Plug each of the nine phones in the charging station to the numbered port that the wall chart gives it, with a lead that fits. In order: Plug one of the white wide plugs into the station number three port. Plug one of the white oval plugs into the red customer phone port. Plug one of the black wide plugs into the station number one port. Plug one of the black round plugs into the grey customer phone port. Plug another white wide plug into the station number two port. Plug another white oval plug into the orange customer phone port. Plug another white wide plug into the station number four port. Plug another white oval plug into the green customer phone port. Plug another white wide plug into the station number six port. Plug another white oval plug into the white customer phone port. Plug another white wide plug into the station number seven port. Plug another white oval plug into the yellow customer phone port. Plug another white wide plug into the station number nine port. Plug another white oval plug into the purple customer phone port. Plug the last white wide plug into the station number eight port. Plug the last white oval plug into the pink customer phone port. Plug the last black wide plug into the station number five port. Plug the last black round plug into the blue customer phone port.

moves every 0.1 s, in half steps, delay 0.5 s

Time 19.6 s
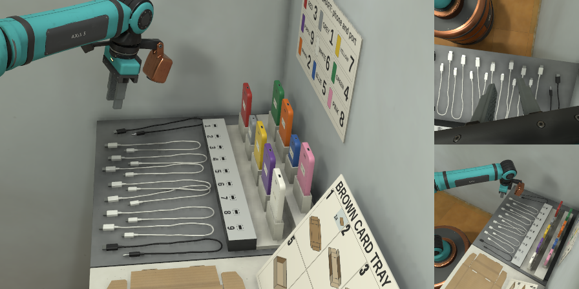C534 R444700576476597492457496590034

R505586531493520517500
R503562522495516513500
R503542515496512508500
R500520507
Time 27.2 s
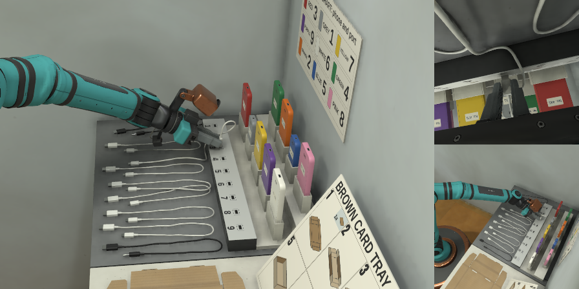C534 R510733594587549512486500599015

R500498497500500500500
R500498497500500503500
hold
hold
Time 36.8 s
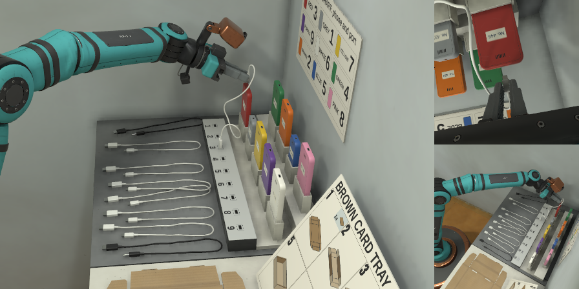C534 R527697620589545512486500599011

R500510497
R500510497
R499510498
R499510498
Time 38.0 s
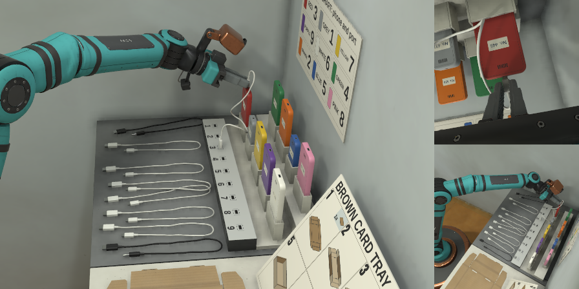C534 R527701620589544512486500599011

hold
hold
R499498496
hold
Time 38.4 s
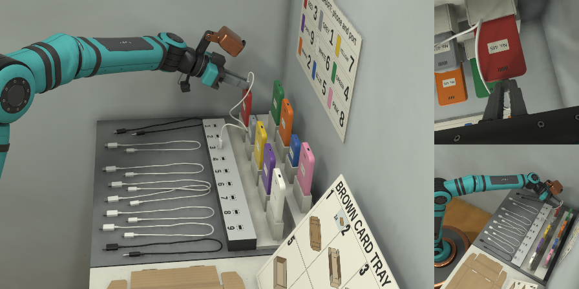C534 R527702620589543513486500599011

hold
R502498496501500502515
R502498496500500503513
hold
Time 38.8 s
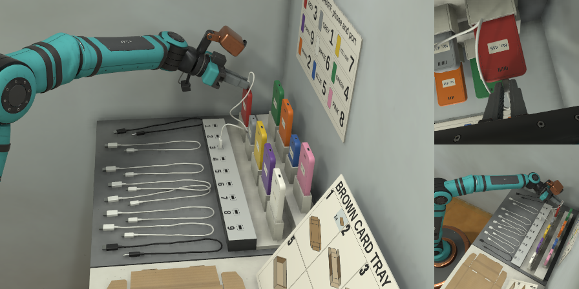C534 R527702620589544512486500599011

hold
R490490497500500500518
R471476493
R453466492500500507500
R441472492498500521500
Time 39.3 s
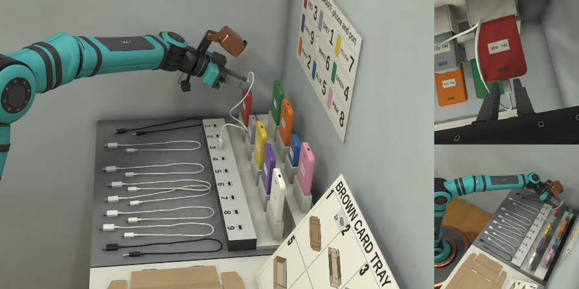C534 R527702620589545512486500599024

R439490496495500535500
R438504499493500542500
R440508498494500543500
R440506498494500543500
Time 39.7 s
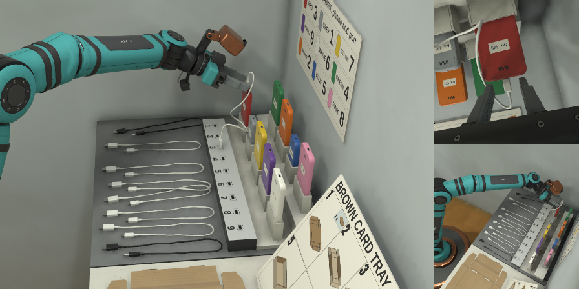C534 R525701619588545512486500599042

R440506498495500545500
R438506499493500546500
R440506498493500546500
R440508498494500543500
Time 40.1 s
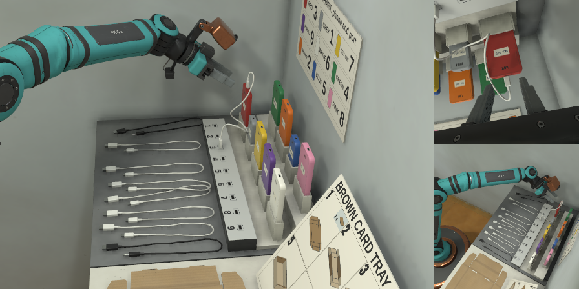C534 R514699619578562511486500599042

R437512498494500543500
R433518498494500543500
R430526498492500545500
R427536497492498545500
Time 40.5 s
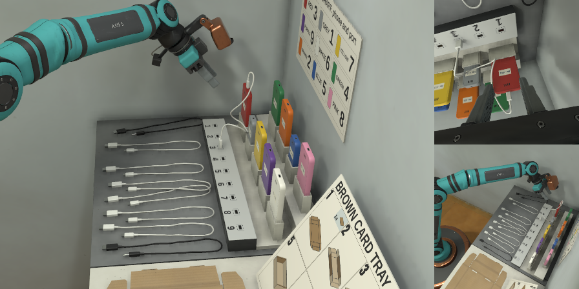C534 R503701619558581508486500599042

R426546498492498545500
R423554498493498546500
R420560497492500545500
R420562497492500545500
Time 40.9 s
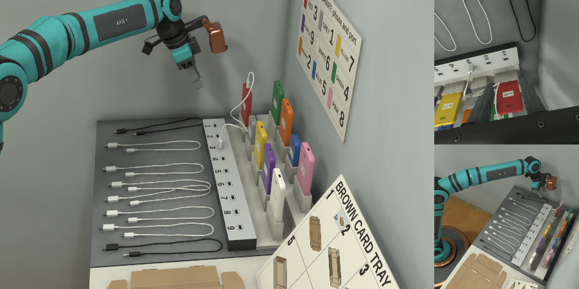C534 R491704619534594505486500599042

R420562497494500543500
R420560497494500543500
R422558496492498545500
R423558498492498545500
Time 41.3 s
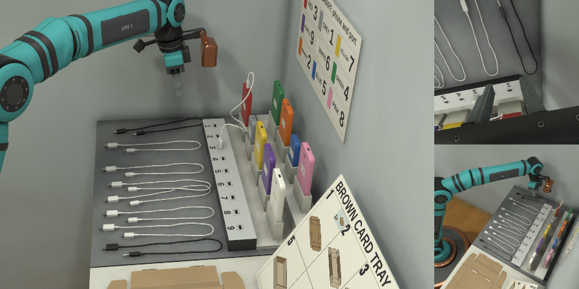C534 R477712620508600501484500599042

R427556497493498542500
R436548499494500536500
R447536498495500528500
R463526496495500521500
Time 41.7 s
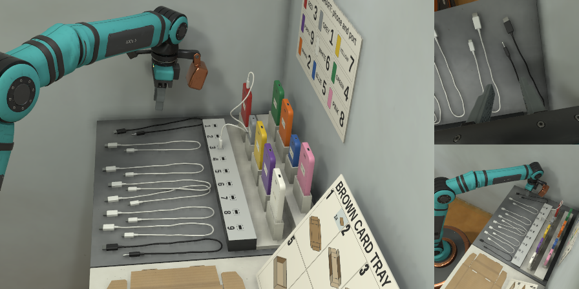C534 R463723620481598497484500599042

R478518496498500514500
hold
hold
hold
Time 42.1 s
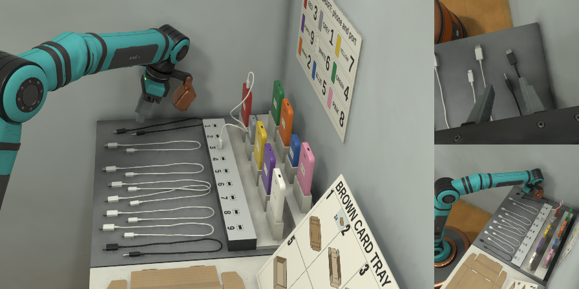C534 R450733620458591493483500598042

R485512496500498500508
R474526494
R468534493500496500500
R477528494
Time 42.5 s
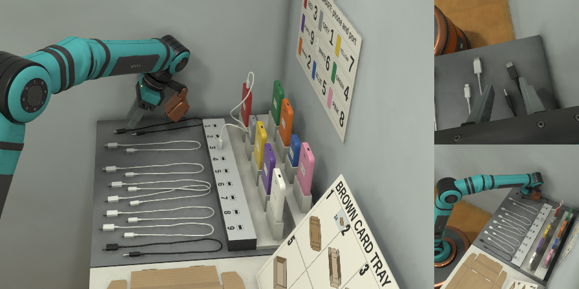C534 R446736620451587491483500598042

R485524496
R489520498
R493512497
hold
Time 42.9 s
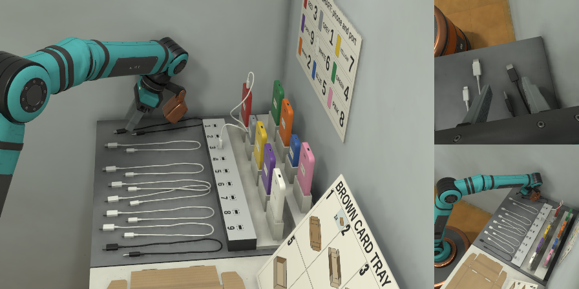C534 R443739620451587491482500598050

hold
R500496497500500500460
R500496497500500500460
R500498497500500500460
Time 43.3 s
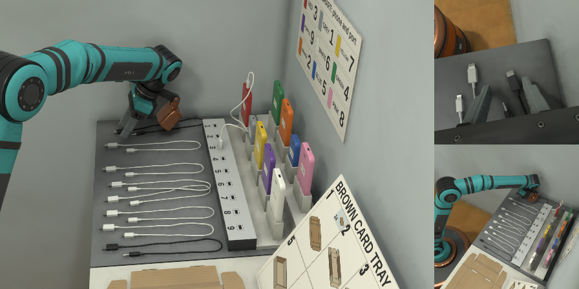C534 R441744620451587490481500598050

R500498497500500500477
hold
hold
hold
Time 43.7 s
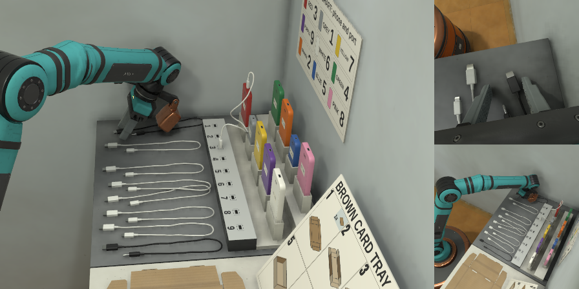C534 R440745619451587490481500598034

hold
R508476494503500490500
R516456491503500481500
R528440495507500468500
R539446500508500463500
R551460506509500457500
R557474509508502455500
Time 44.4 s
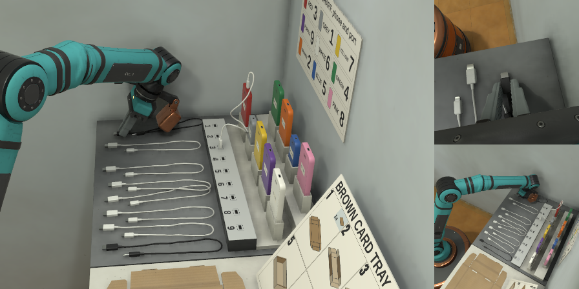C534 R440745619451587490481500598015

R561480511508502455500
R562480512508502455500
R564480511508502455500
R563478510508502455500
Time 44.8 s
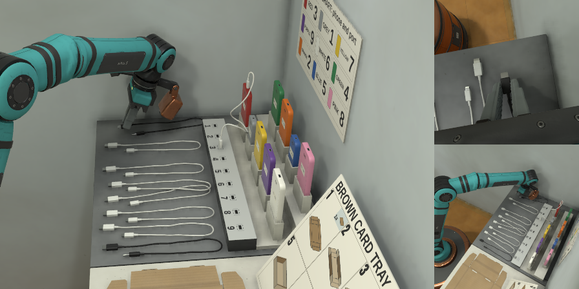C534 R446736619468595494481500598015

R562478508508502455500
R562478508508502455500
R563478507508502455500
R563478507509502454500
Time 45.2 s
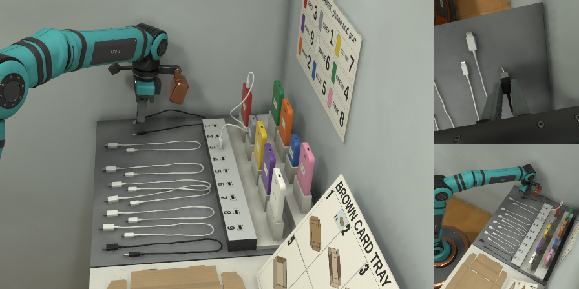C534 R457733621495600498482501598015

R563476507509502454500
R561476506509502454500
R561474506508502455500
R562476505508502455500
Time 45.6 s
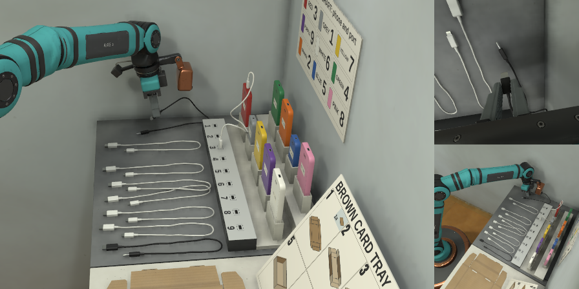C534 R468729623522598502484501599015

R566482500508502455500
R570490495508500455500
R574504487508500455500
R575514482506500457500
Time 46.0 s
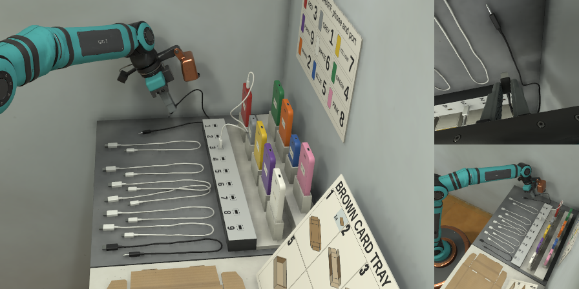C534 R479725625547588507485500599015

R571520479507500461500
R561520479504500468500
R546516482503500476500
R531510488503500483500
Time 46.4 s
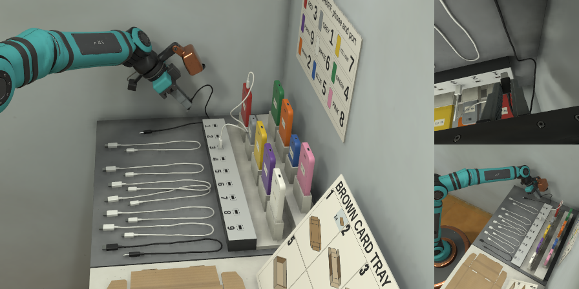C534 R491723625569572510486500599015

R517504493
hold
hold
hold
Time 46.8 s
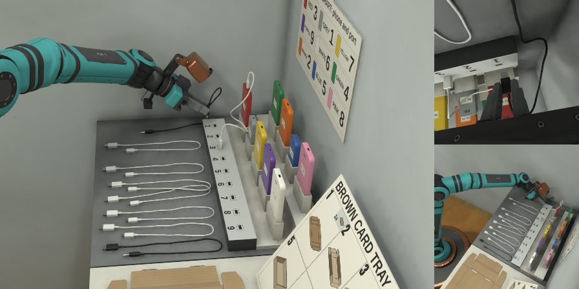C534 R503726622583554512486500599015

hold
hold
hold
R499500498
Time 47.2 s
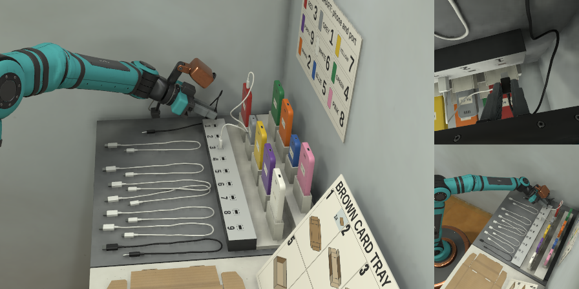C534 R506728621586550513486500599015

R499504498
R500508497
R499510496
R499510496
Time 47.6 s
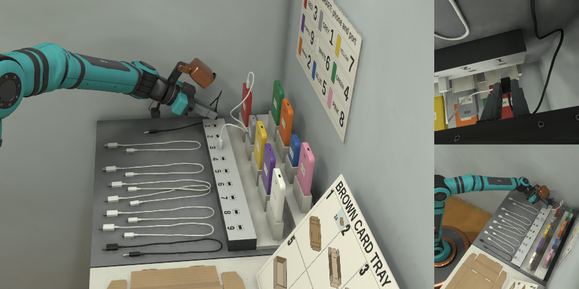C534 R506728621586550513486500599015

R499510498
R499508498
R500508497
R500508497
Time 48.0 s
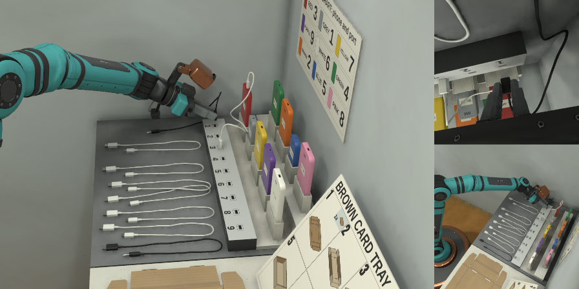C534 R506729621586550513486500599015

R500510497
R500512497
R500514497
R500516497
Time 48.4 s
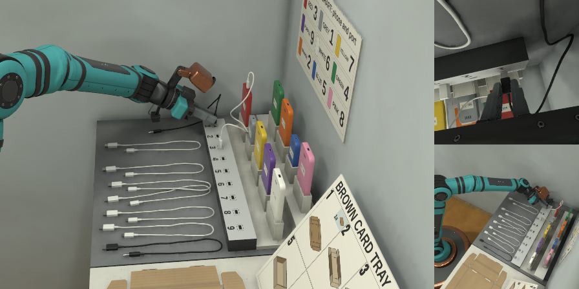C534 R506731621586550512486500599015

R500518497498502501500
R500516497
R500514497
R500498497501500502500
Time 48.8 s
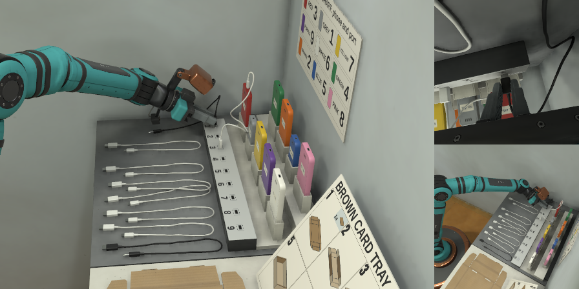C534 R506732621586549513485499599015

R500498497500500503500
hold
hold
hold
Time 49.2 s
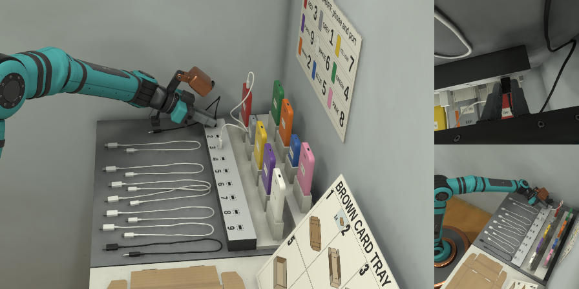C534 R506734621587548512486500599015

hold
R500498497498500501514
R500498497498500501513
hold
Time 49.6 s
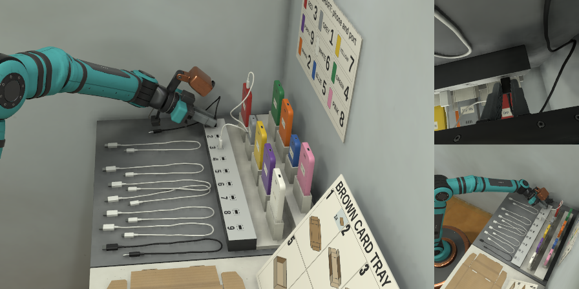C534 R506734621587548512486500599015

hold
R493494497
R471486493501500502500
R447480491499500506503
R438482488497498519500
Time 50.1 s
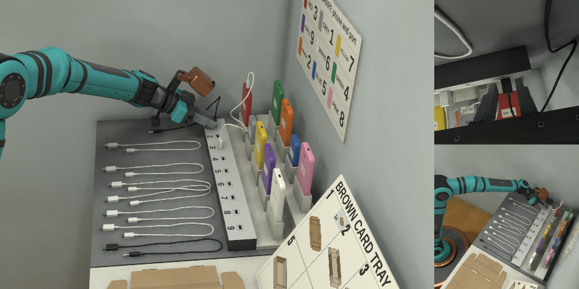C534 R506734621586549512486501599028

R443494491493496532496
R452504494490496541500
R456508497489494544500
R459506497489494544500
R459506494489494544500
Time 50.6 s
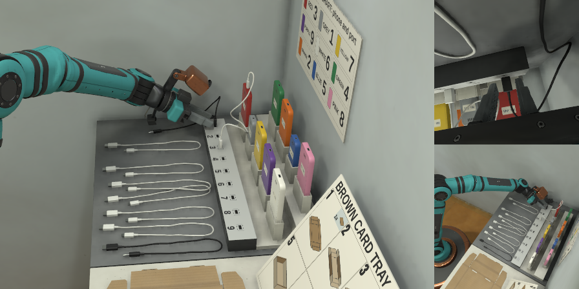C534 R500732620585551512486501599031

R459506494489496544500
R459506494489496544500
R459506494489496544500
R459504494489496544500
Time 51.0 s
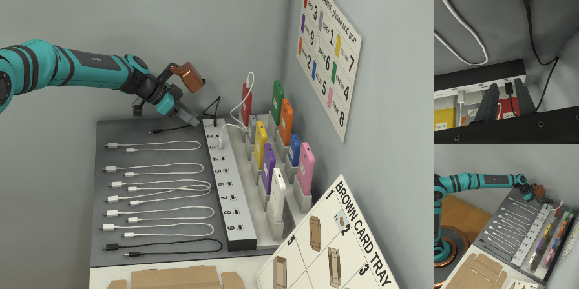C534 R492733619570570510483503598027

R458504495489496544500
R457502494488494545500
R458502493488494545500
R460502491488496545500
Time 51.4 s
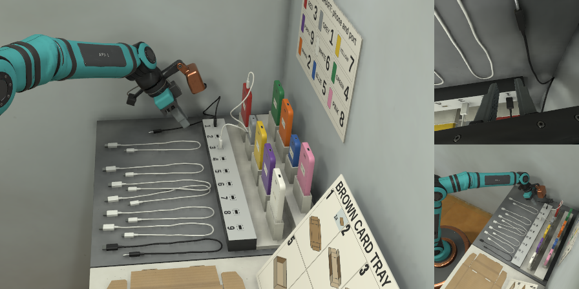C534 R484734619549587507479504598027

R458502493489496544500
R458500493489496544500
R458500493489496544500
R460498491488496545500
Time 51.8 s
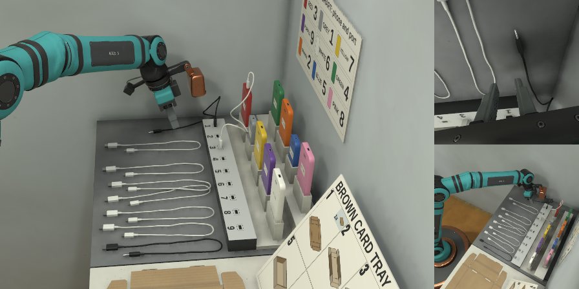C534 R476736619523597502474504597027

R460498491488496545500
R460498491488496542500
R465498492489496537500
R471496493490496531500
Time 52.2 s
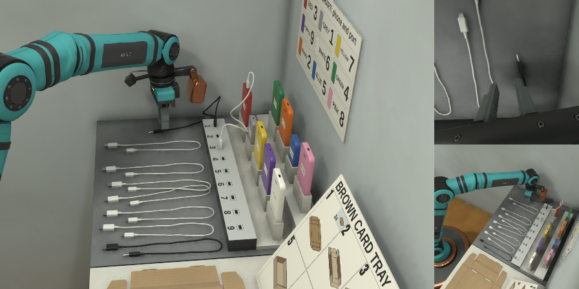C534 R469736618497600496470503596027

R481498494493498525500
R487496495496500515500
R492498496499500508500
hold
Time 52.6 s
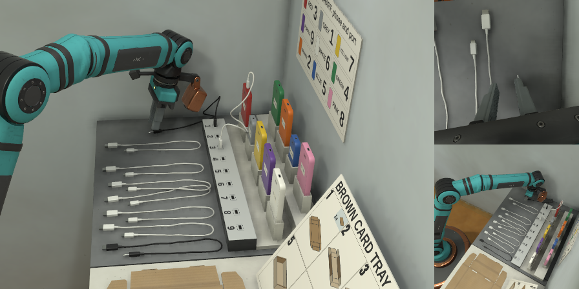C534 R461736617471595489467501594027

hold
hold
R502496499500502500511
R509496506500506500500
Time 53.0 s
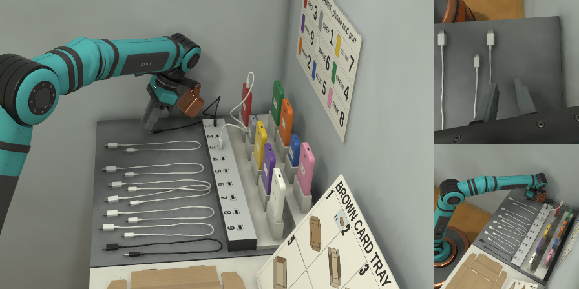C534 R458736617458590485466500594027

R518496512500512500500
R524498517500514500500
R524498517500516500500
R518496515500512500500
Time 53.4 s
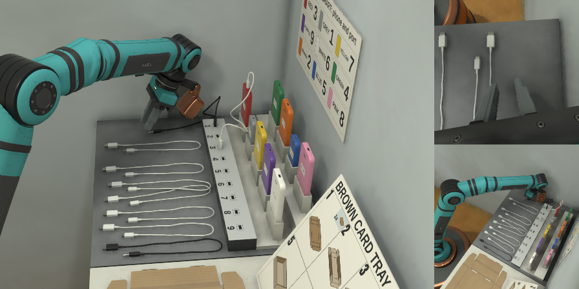C534 R458736617457589485466500594027

R512498511500510500500
hold
R503496500
hold
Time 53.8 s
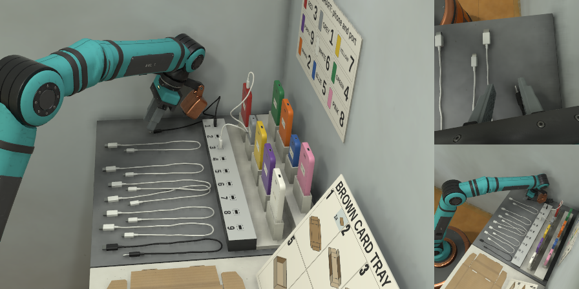C534 R461736619456589487472500596038

hold
hold
R513512501500498500495
R522526504500496500500
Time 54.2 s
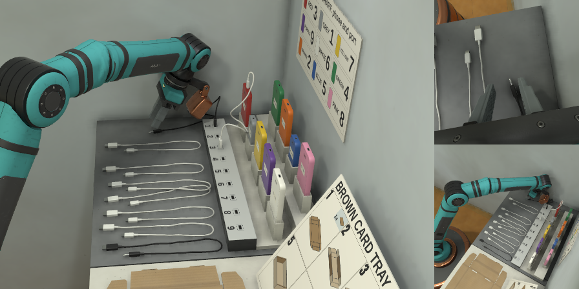C534 R463736621456589490478500597038

R524536503500494500500
R517532500
R505526497
R500526497500500503467
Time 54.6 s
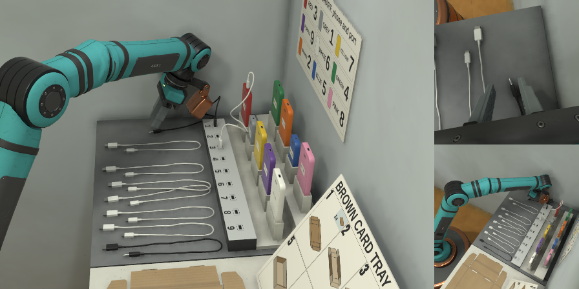C534 R463736621456589490477500597035

R498524497499500506500
hold
hold
hold
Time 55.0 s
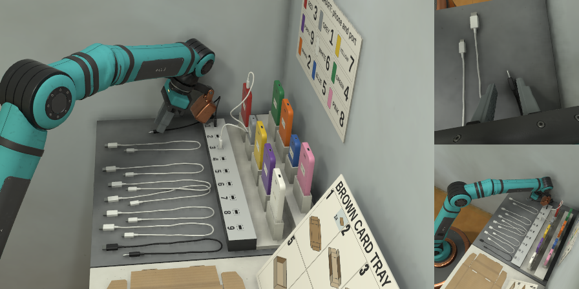C534 R466741622458590489475500597033

hold
R498490494499500513538
R499474491500498510500
R500468493501498502500
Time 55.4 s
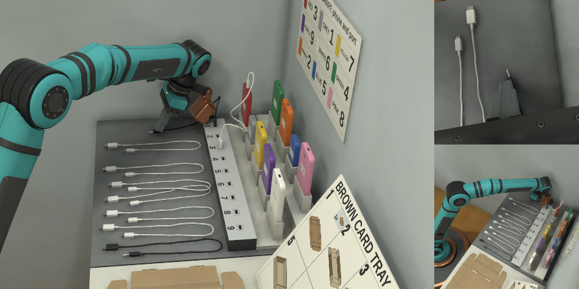C534 R466743622461592489475501597000

R498470497505496489500
R494478499506496481500
R494484499506496481500
R499490498504496485500
R499494498503498490500
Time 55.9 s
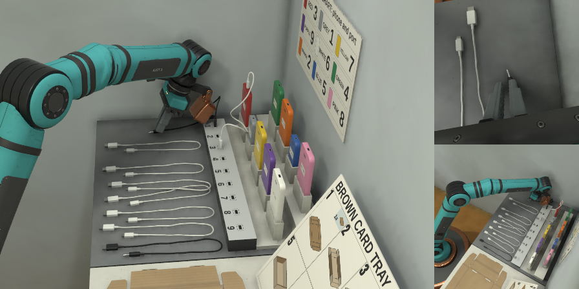C534 R467741621460591489474500597031

hold
hold
hold
hold
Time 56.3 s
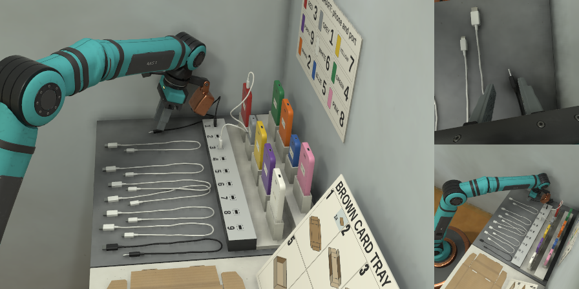C534 R466738621470595491472500596038

R503510500500500500491
R505520504
R503530505
R500526500
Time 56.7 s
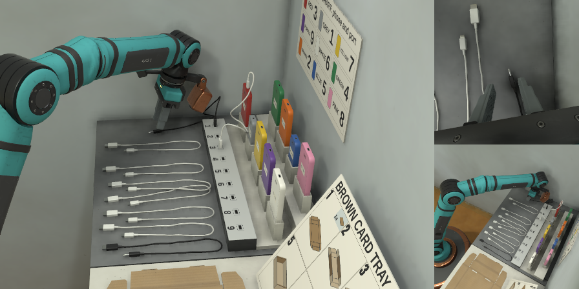C534 R466738622473596492472500596038

R496522498
R497518495
hold
hold
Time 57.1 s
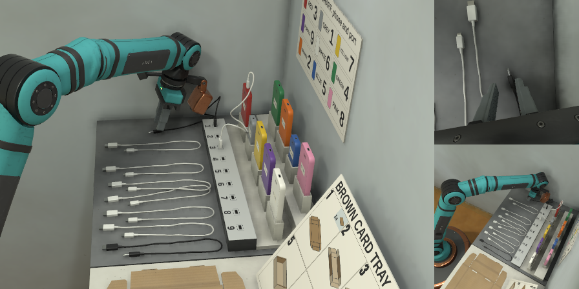C534 R467741622473596492472500596029

R499498498
R499498498500500500471
hold
hold
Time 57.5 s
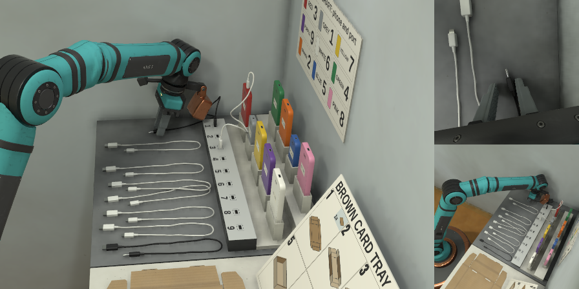C534 R466745622473596492472500596029

hold
hold
hold
R507476495503500490500
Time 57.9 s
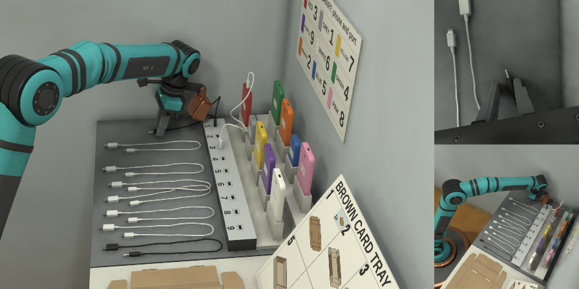C534 R466745622473596491472500596008

R517452493506500481500
R533424491510502469500
R549408490511504463500
R565404484511508463500
R575400474509510464500
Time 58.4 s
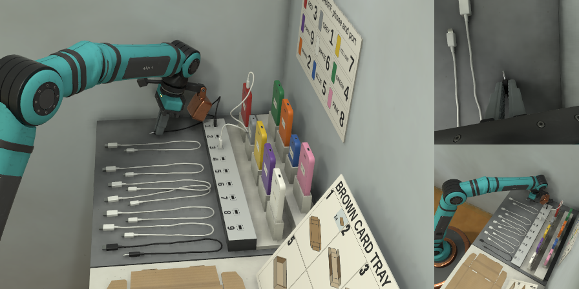C534 R466745622473596492472501596008

R580402468508510465500
R581402465506510464500
R582404467508510463500
R579408467509510460500
